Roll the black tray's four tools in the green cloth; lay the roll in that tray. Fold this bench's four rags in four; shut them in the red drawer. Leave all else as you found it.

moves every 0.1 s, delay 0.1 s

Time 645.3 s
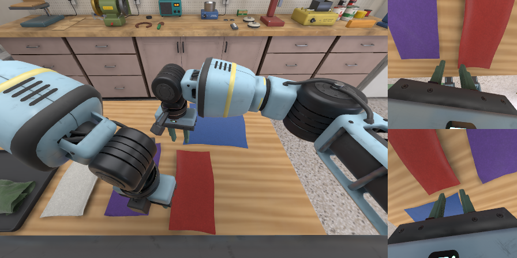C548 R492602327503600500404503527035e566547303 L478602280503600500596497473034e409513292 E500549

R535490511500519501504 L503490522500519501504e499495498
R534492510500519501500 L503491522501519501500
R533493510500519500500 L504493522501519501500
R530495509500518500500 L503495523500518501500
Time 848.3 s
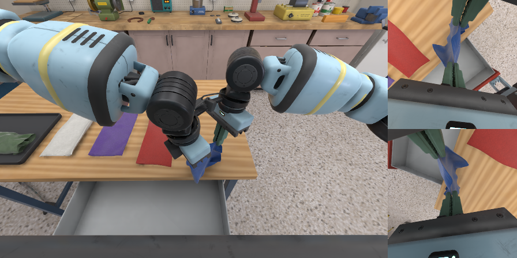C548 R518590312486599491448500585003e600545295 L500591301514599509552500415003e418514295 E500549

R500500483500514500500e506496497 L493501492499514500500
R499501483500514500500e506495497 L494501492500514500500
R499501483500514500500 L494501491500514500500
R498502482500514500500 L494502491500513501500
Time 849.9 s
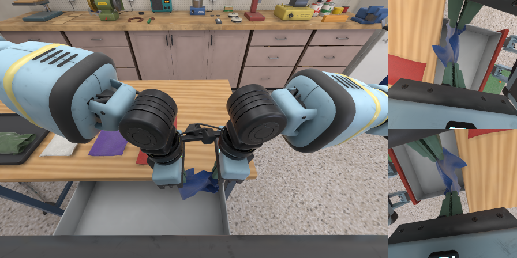C548 R515594290484599500500500600003e601544294 L494594290516599500500500400003e411518295 E500549

hold
hold
hold
hold
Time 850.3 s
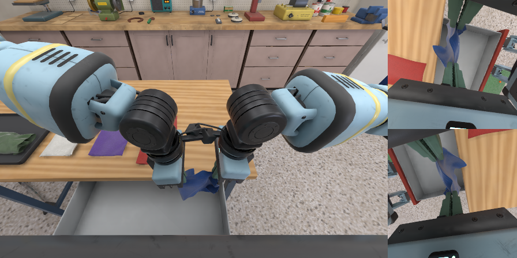C548 R515594290484599500500500600003e601544294 L494594290516599500500500400003e411518295 E500549

R500504498500501500500 L500505498
R500509496 L499509496
R500514495 L499514495
R500517495 L499517495
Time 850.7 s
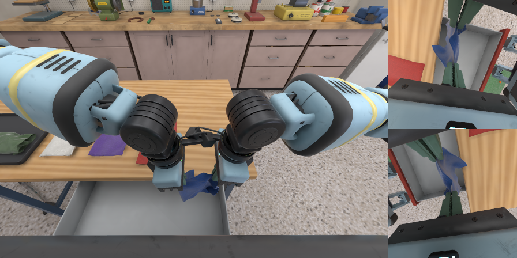C548 R515597289484599500501500600003e601547294 L494597289516599500500500400003e412520295 E500549

R500520495500500499500 L500520495500501501500
R500521496 L500520496
R500523496 L499522496
R500522497 L500521497e506509504
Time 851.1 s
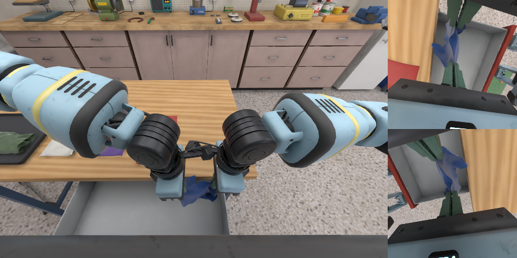C548 R515606287484599500501500600003e601552294 L493606287515599500499500400003e414525298 E500549

R500521498 L500521498
R500520501501501500500 L500520501
R500521506503501499500e499507500 L500520506502500500500
R500520512505500499500 L500520511504500500500
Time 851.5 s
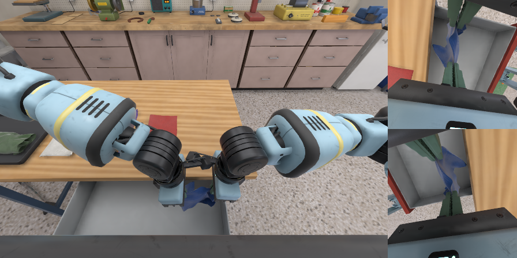C548 R515615288485599502501498600003e600557294 L493616288515599501499501400003e416529299 E500549

R501519516506500500500 L500519514506499500500
R501520516506501500500 L500519516507499500500
R501520512506501500500 L500519512506500500500
R500519507505500500500 L500519507504500500500
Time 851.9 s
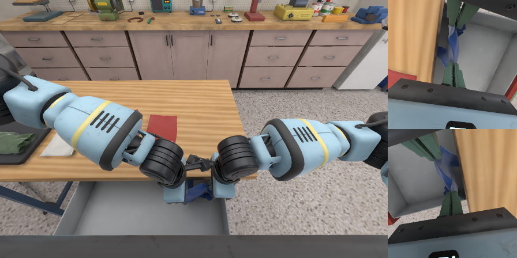C548 R515624294485598510502490599003e600561293 L493624294515598510500510400003e418535300 E500549

R500519503504500500500 L500519502503500500500
R500519499 L500519499503500500500e506513502
R500518496502500500500 L500518496e505512502
R501516494 L500515495501499499500e504512501
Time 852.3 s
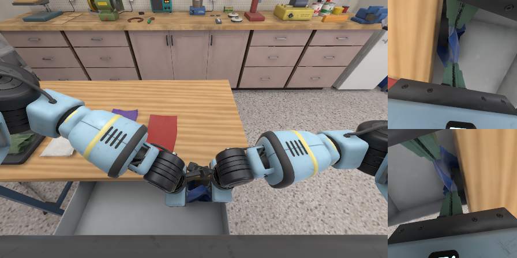C548 R515632294485598514502486599003e599566292 L493632294515598514500514401003e420540301 E500549

R500513492502501500500 L500514492502499500500
R500510490503501500500 L500510490503500500500
R500509487503500500500 L500508486503500500500
R500508484503500500500 L500507484503500500500
